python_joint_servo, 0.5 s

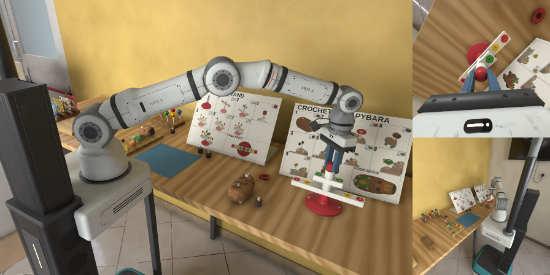R joints 60 63 43 0 74 167, 425 -641 160, -1 1 -100, 73 68 0, 27. Torso joints 557. Base. Camera -457 -675 631, 79 45 -43, 49 -87 -1
arm.servo_j([1.052, 1.105, 0.757, -0.002, 1.287, 2.909])
arm.gripper.move(0.027)
torso.move(0.557)
base.move(0.000, 0.000, 0.000)

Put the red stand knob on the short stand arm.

arm.servo_j([1.053, 1.114, 0.746, -0.004, 1.290, 1.812])
arm.gripper.move(0.038)
